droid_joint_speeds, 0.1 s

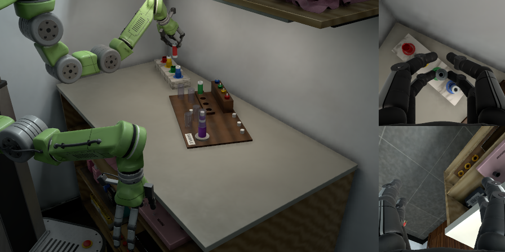R joints 4 9 71 28 127 138 33, 580 -235 840, 0 0 -100, 0 100 0, 126, tips 18 -74 147, 18 74 147, -18 74 147, -18 -74 147. L joints 59 18 56 56 132 115 -116, 371 755 986, 15 58 -80, 97 -25 0, 13, tips 18 14 146, 18 -15 146, -18 -17 147, -18 17 147. Torso joints 606. Base. Camera 920 -890 1556, -25 83 -51, 96 28 -1

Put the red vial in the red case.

[0.00, 0.00, 0.00, 0.00, 0.00, 0.00, 0.00, 0.00, 0.000, 0.000, 0.000, 0.000, 0.000, 0.000, 0.000, 0.000, 0.000, 0.000, 0.000, 0.000, 0.36, 0.35, -0.31, -0.22, 0.18, -0.32, 0.14, 0.89, 0.000, 0.000, 0.000, 0.000, 0.000, 0.000, 0.000, 0.014, -0.006, 0.000, 0.000, 0.000, 0.000, 0.000, 0.000, 0.00]
